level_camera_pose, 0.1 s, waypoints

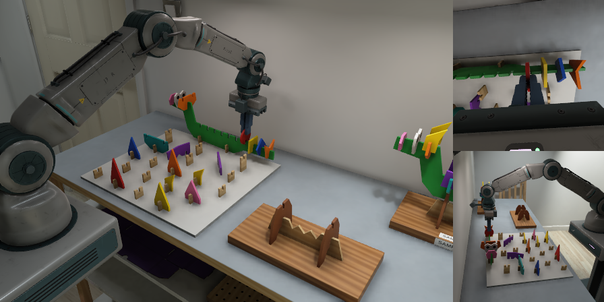R 51 544 1135, -5 100 4, 80 7 -60, 5. Base. Camera 653, -1 48 88, 100 2 0
R513636534495600504580507440005 B500500500

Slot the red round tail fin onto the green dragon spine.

R513636534495600504580507440000
